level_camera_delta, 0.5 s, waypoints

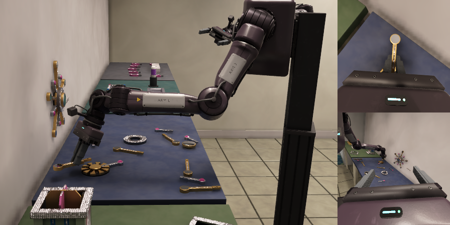R 207 141 1905, -65 7 -75, -71 -39 58, 110. L -286 487 1150, -38 88 -27, -58 0 81, 10. Base. Camera 539, 1 27 96, 100 -3 0

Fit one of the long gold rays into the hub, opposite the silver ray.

R501500500500500500500 L493522494500498501490 B500500500
